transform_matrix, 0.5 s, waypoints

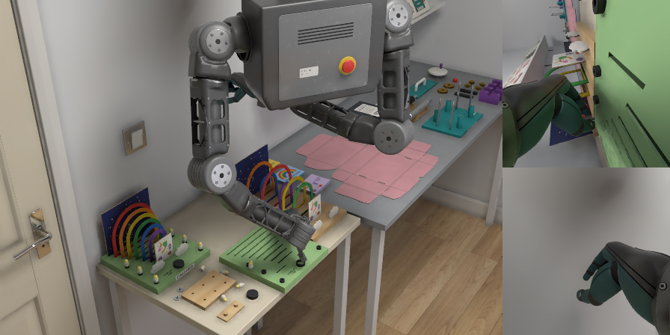R 377 131 403, 51 60 -61, 62 24 75, 11, tips 15 29 124, 15 65 126, 6 44 74, -10 40 66. L 123 49 44, 75 44 -49, -53 85 -5, 3, tips 15 -33 124, 16 -57 125, 6 -45 63, -10 -42 56. Base. Camera -1454 685 1244, 82 -29 -50, -35 -94 -3
right matrix: -0.600 0.615 0.512 0.377 0.761 0.240 0.603 0.131 0.248 0.751 -0.612 0.403; gripper: 0.011; thumb: 0.015 0.029 0.124; index: 0.015 0.065 0.126; middle: 0.006 0.044 0.074; ring: -0.010 0.040 0.066
left matrix: -0.393 -0.532 0.750 0.123 -0.303 0.845 0.441 0.049 -0.868 -0.054 -0.493 0.044; gripper: 0.003; thumb: 0.015 -0.033 0.124; index: 0.016 -0.057 0.125; middle: 0.006 -0.045 0.063; ring: -0.010 -0.042 0.056
base: 0.000 0.000 0.000

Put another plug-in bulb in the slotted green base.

right matrix: -0.603 0.611 0.514 0.378 0.760 0.243 0.603 0.131 0.243 0.754 -0.611 0.403; gripper: 0.012; ring: -0.010 0.041 0.065
left matrix: -0.397 -0.533 0.747 0.123 -0.297 0.845 0.445 0.048 -0.869 -0.045 -0.493 0.041; gripper: 0.000; thumb: 0.015 -0.042 0.121; index: 0.017 -0.048 0.123; ring: -0.010 -0.041 0.057
